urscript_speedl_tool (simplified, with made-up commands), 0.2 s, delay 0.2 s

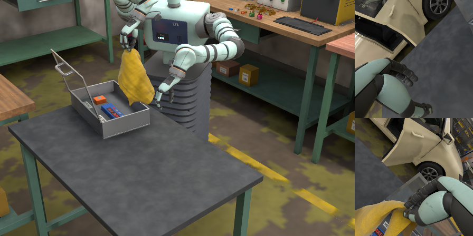R -184 672 1721, 0 100 0, -79 0 -61, 0, tips 13 33 104, 19 44 105, 3 44 104. L -40 843 1571, 0 100 0, 70 0 72, 46, tips 13 -10 105, 18 -69 105, 3 -69 106. Base. Camera 1865, 0 50 87, 100 -1 0

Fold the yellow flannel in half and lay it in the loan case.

right: speedl(in_tool([-0.019, 0.007, -0.002, 0.01, 0.02, 0.00]), a=5)
right: rq_move(255)
right: set_thumb([0.000, 0.000, 0.000])
right: set_index([0.000, 0.000, 0.000])
right: set_middle([0.000, 0.000, 0.000])
left: speedl(in_tool([0.017, -0.003, -0.006, 0.00, -0.02, 0.00]), a=5)
left: rq_move(109)
left: set_thumb([0.000, 0.000, 0.000])
left: set_index([0.000, 0.000, 0.000])
left: set_middle([0.000, 0.000, 0.000])
set_base([0.049, 0.077, 0.04])
